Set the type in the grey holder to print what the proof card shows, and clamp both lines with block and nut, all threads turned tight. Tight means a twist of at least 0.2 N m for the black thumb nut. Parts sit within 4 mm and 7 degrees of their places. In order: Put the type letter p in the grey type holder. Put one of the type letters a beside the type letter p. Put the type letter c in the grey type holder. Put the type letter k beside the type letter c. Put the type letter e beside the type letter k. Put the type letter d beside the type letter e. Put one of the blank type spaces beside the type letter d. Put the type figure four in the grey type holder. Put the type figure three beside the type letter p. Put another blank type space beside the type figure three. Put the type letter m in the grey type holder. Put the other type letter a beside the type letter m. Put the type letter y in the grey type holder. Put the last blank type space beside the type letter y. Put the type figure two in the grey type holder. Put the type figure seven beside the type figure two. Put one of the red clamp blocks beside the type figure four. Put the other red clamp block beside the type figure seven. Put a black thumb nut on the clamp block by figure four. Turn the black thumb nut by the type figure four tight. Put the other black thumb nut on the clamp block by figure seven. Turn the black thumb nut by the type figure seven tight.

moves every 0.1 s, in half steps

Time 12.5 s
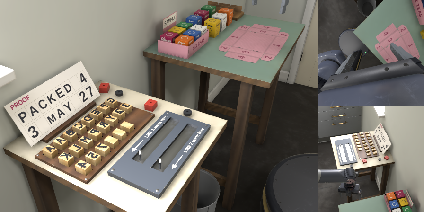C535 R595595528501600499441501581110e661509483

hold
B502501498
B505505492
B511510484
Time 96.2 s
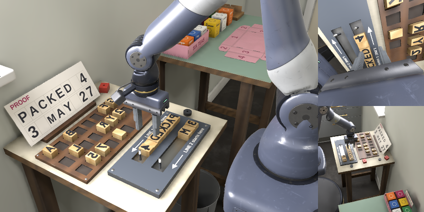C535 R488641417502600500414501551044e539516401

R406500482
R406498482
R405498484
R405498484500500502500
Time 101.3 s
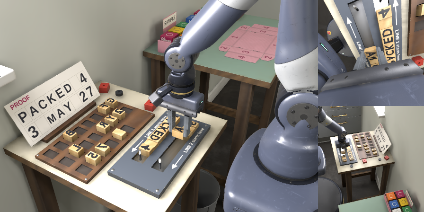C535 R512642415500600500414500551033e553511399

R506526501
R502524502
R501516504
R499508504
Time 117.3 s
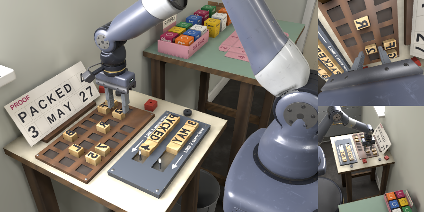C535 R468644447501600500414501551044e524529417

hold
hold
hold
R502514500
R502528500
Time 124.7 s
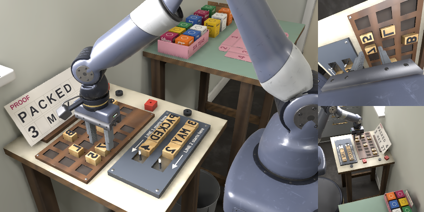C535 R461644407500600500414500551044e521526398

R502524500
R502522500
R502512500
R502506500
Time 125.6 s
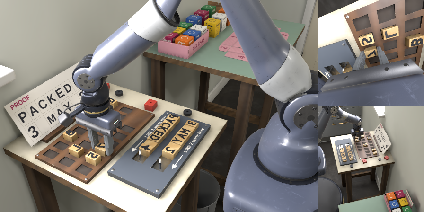C535 R461649407501600500414501551034e518528398

hold
hold
hold
R502464500
R506434499
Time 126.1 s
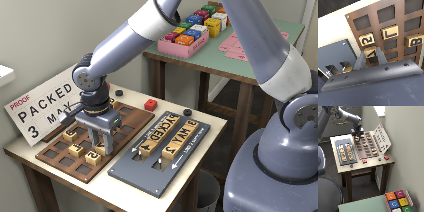C535 R461646407501600500414501551033e520527398

R532444495
R560470488
R583488483
R599496478
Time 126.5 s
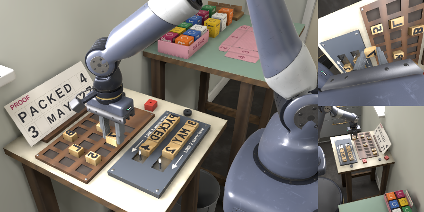C535 R469638405500600500414500551033e531519396

R605498477
R603500477
R592508479
R579516482
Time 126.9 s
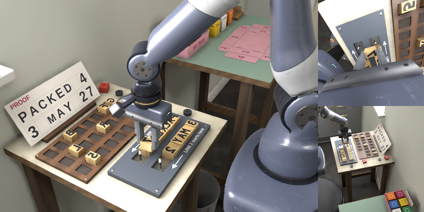C535 R492638400500600500414500551033e545512393

R556518487
R534520493
R515524497
R504528501
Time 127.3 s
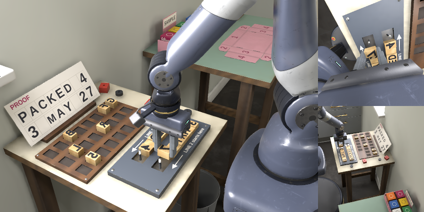C535 R502643397501600500414500551033e546512393

R502524502
R503516503
R501508504
hold
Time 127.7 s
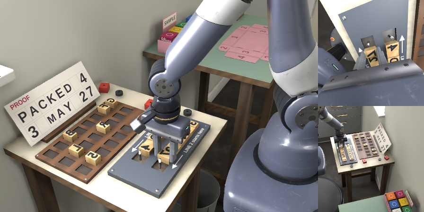C535 R503647398501600500414501551033e542514393

R502500500
R506502499
R505506503
R505510505
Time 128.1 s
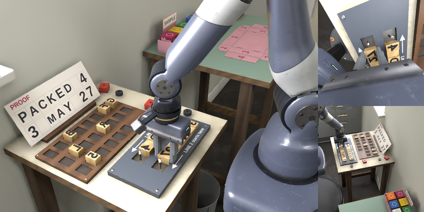C535 R503647398500600500414500551033e542514393

R503508505
hold
hold
R503502503500498500511
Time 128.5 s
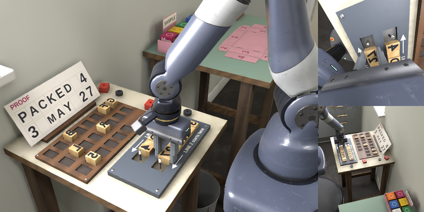C535 R503648398500600500414500551033e541514394

hold
hold
hold
R500480500
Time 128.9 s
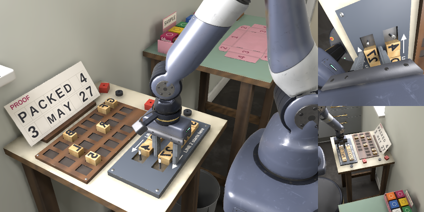C535 R503649399500600500414500551044e541514394

R500446500
R499438516500500500500
R495462544
R489486573500498498500
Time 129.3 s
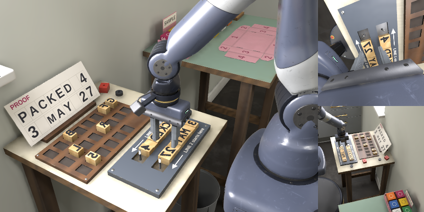C535 R503639403501600500414500550044e550511394

R484494593
R485498601500498500500
R484500605500496500500
R482500605502496500500
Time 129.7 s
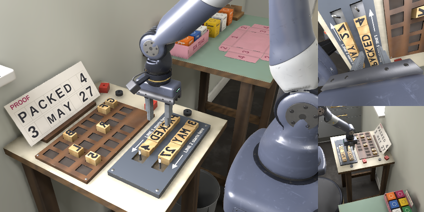C535 R498638427501600499412501548044e546513403

R482500605502496500500
R484500605
R484500605502498500500
R484506595502496500500
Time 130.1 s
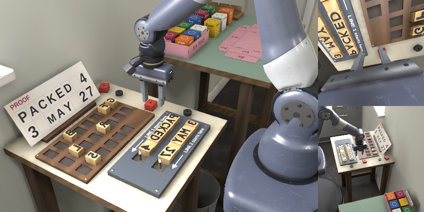C535 R494638447501600499411501546044e541518414

R487518579
R490524557
R495522534
R499514516500498500500
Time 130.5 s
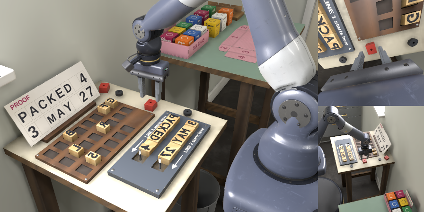C535 R492643460501600499411501545044e537523422

hold
hold
hold
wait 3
R502518500
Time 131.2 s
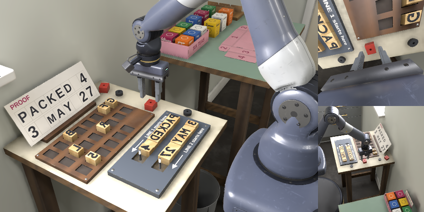C535 R492644461501600499410501544044e536524423

R502536498
R502532498
R502516500
R502506500
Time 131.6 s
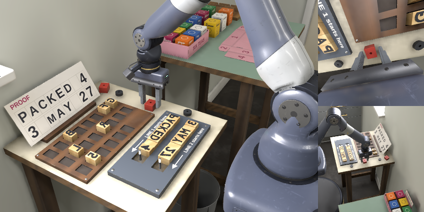C535 R492650461501600499410501544044e533526426

hold
hold
R500498500502500500477
hold
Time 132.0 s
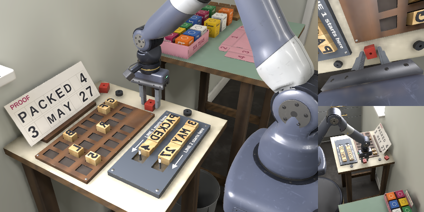C535 R492650461501600500410501544035e533526426

hold
R502500498
hold
hold
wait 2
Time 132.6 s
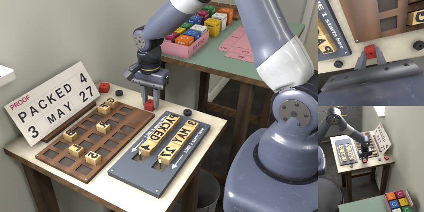C535 R492650460501600500410501544029e533526425

R502470500
R501442496
R501438478500492500500
R497450454500482500500
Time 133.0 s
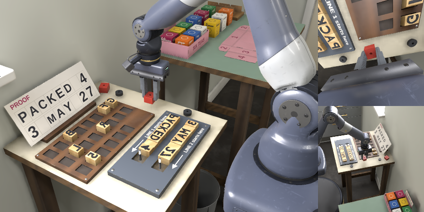C535 R492641459501600500409501542029e538522421

R495466427498474500500
R495482407498468500500
R495492399500466500500
R494498394500466500500
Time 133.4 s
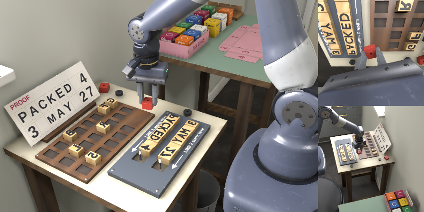C535 R490636440501600501402501521029e541516410

R494500392498466500500
R493498396498466502500
R493498396498464502500
R494500394498464500500
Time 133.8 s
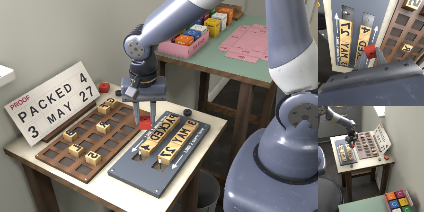C535 R489636417501600500400501494029e543514400

R491500396498466500500
R491500396500466500500
R494500403500470500500
R494502413498472502500
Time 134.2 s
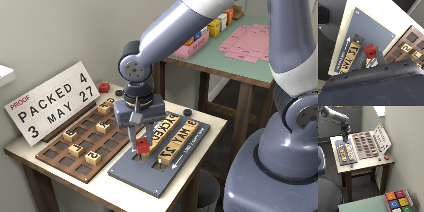C535 R488636394501600501405502469029e543513391

R495504436498478502500
R497508456498486500500
R498524479498492500500
R501540494
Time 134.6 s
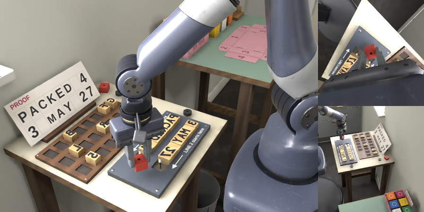C535 R487639384501600500410501457029e540515387

R502538500
R500528502
R500518502
R502512500
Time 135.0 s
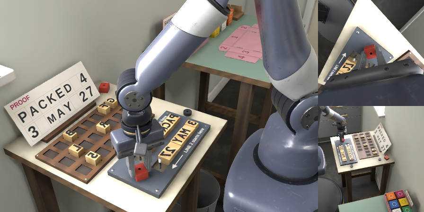C535 R487646384501600500410501457029e534517387

hold
hold
R502502500500500500515
hold
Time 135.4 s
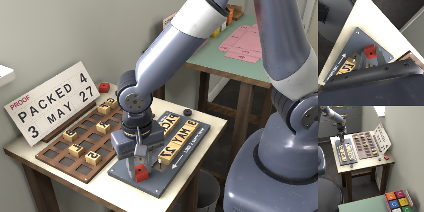C535 R487646384501600501410501457034e534517387

hold
hold
R502484502
R502458502
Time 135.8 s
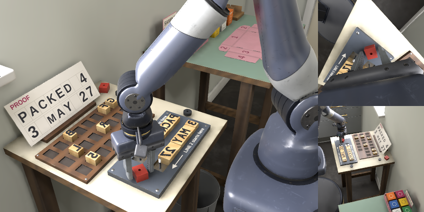C535 R487646384501600500410501457044e535517387

R502454500500506500500
R502474500500516500500
R500492500500524500500
R500494502500530500500
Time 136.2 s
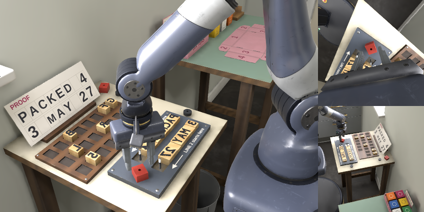C535 R487639384501600500406501465044e539515387

R502494500500534500500
R502494500500536500500
R502494500500536500500
R502494502500536502500
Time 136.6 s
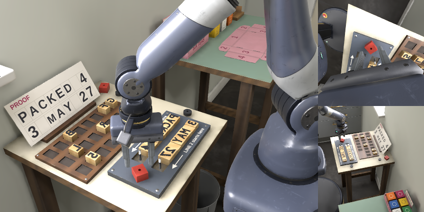C535 R487638384501600501401501490044e540514387

R502494502500534502500
R502494500500534500500
R500494500500534500500
R500494500500534500500
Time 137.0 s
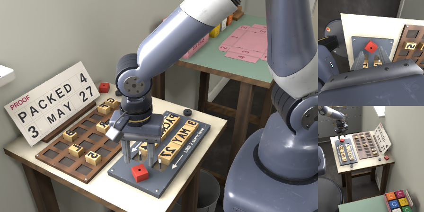C535 R487637384501600501402501520044e541514387

R502496500500536500500
R502500500500536500500
R502504502498534500500
R502506502498534500500
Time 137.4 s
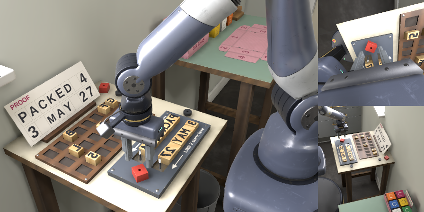C535 R487637384501600500410501543044e541514387

R502504500500534500500
R502504500500534500500
R502504500500534500500
R502506500500536500500
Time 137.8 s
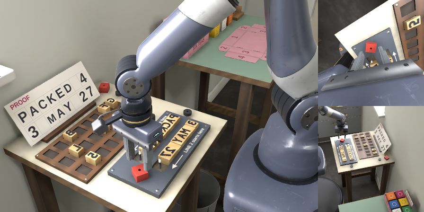C535 R487638384501600500424501565044e540514387

R502504500500536502500
R502504502500534502500
R502504502500532500500
R500504500500528500500
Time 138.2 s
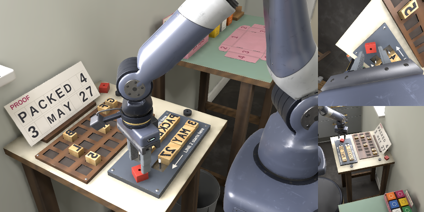C535 R487640384501600500447500585044e539515387

R500502500500522500500
R502500500500514500500
R502500500500508500500
hold
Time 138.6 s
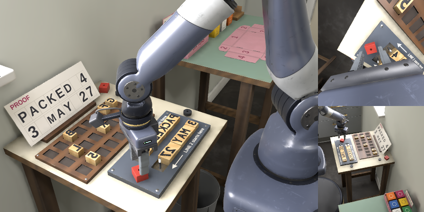C535 R487640384501600500458500591044e539515387

hold
hold
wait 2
R500518502
R500534502
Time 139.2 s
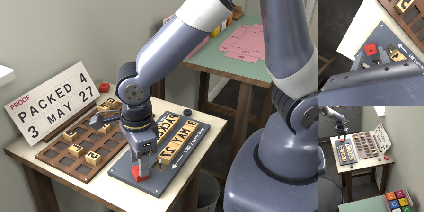C535 R487643384501600500458500591044e538516387

R502530502
R502516502
R502508500
hold
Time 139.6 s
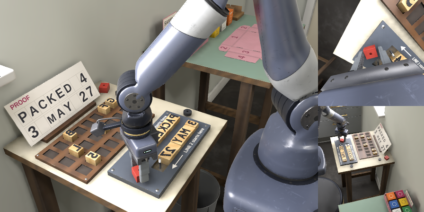C535 R487646384501600500458500591044e534517387

hold
R502498502500498500481
hold
hold
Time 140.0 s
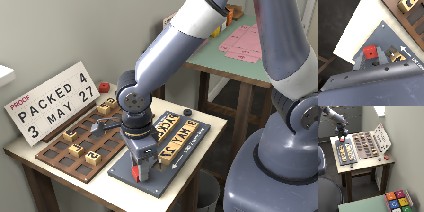C535 R487646384501600500457500590035e534517387

hold
hold
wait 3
R500470500
R502444502
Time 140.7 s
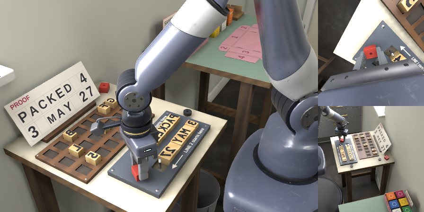C535 R486644384501600500457500590034e536517387

R502454509500492500500
R503476517500482500500
R501486525500474500500
R500488529500470500500
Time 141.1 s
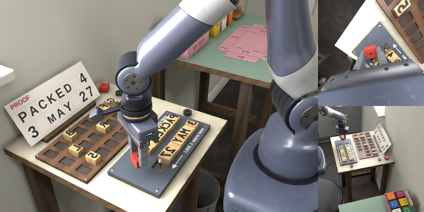C535 R487637387501600500446500584034e541514388

R502492531500470500500
R502494531500468500500
R502498531500468500500
R500500531502470500500
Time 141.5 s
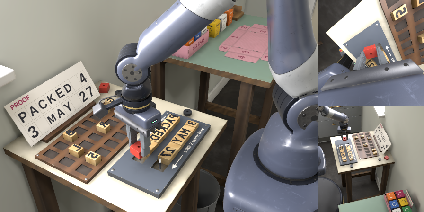C535 R486636394501600500428501569034e542514391

R500502529502470500500
R500502527500474500500
R500502520500480500500
R501502513500486500500
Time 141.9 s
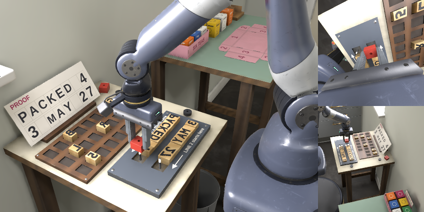C535 R486637399501600500415501553034e541514393

R503508507
R502514502
R502510500500500500500
hold
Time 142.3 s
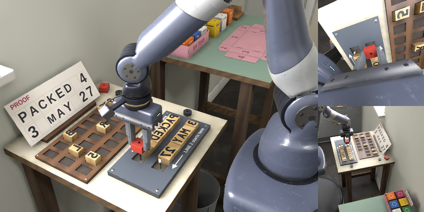C535 R486639400501600500414501551034e539515394

hold
hold
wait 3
R500504502
R499508504
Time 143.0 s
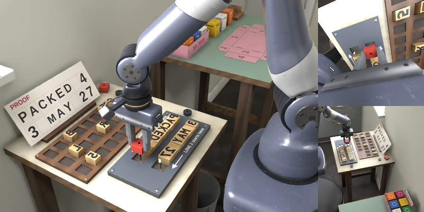C535 R486640400501600500414501551034e539515394

hold
R502502502
R502502500
R500502498
R500504498
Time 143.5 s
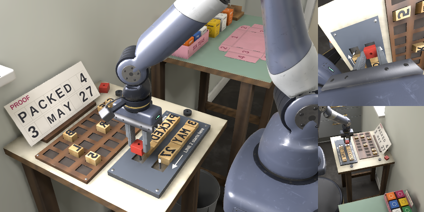C535 R486640400501600500414501551034e538515394

R502506500
hold
R502500502
hold
hold
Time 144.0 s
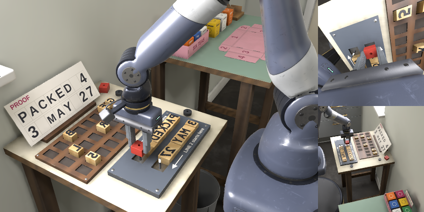C535 R486641400501600500414501551034e537516394

R502506502
R503512503
R500508502
R498502500
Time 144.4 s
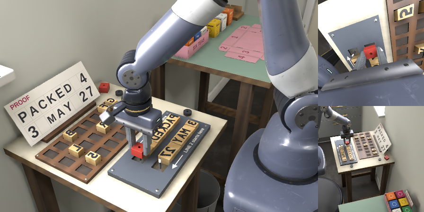C535 R486643400501600500414501551034e536516394

R500502498
R504502501
R502502502
R499502504
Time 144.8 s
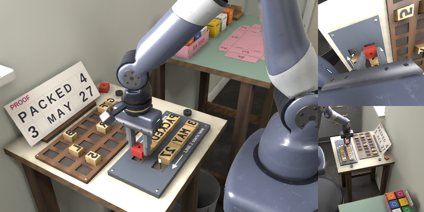C535 R486643400501600500414501551034e536516394

R500502500
R500504498
R500506498
R502510500
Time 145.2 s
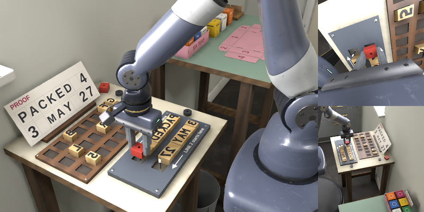C535 R486643400501600500414501551034e536516394

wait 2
R502504502
R502498502
R503498503
R503500505
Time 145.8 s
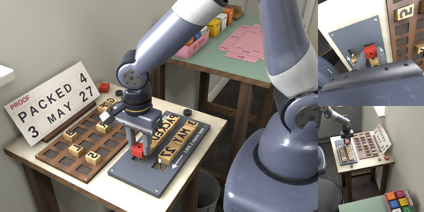C535 R486643400501600500414501551034e536516394

R500500500
R498500498
R502500498
R505500503
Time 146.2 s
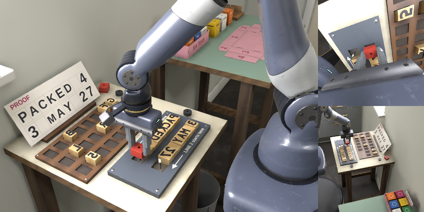C535 R486643400501600500414501551034e536516394

R501500504
R495500503
R500500500
R502500498
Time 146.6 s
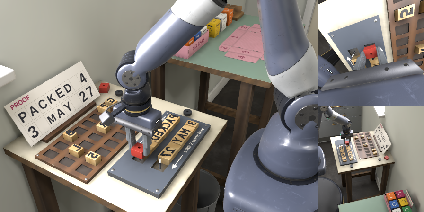C535 R486643400501600500414501551034e536517394

R502500502
R499500506
R500500500
R500500498
